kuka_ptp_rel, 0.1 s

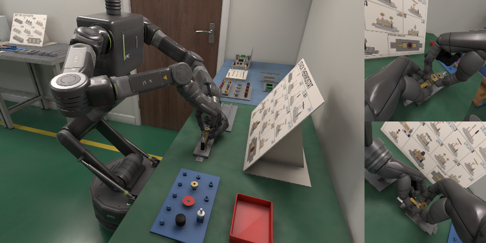R joints 69 63 -67 111 58 -64 38, 510 -270 67, -1 0 -100, 98 20 -1, 12, tips 15 31 124, 23 58 125, 6 59 126, -10 40 63, -21 39 57. L joints 66 -2 -83 60 92 -17 40, 513 -267 34, -32 -82 -47, -93 36 0, 6, tips 15 -32 124, 16 -61 125, 7 -44 65, -10 -42 57, -21 -41 52. Torso joints 254. Base. Camera 627 -962 491, -25 83 -50, 95 30 1

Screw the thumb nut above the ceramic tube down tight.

R: PTP_REL {A1 0.04, A2 -3.10, A3 0.12, A4 0.09, A5 -3.98, A6 -8.48, A7 11.00}
R: GRIP(0.0)
R: SET_ring({ring_x 0.0, ring_y 0.0, ring_z -1.1})
L: GRIP(0.0)
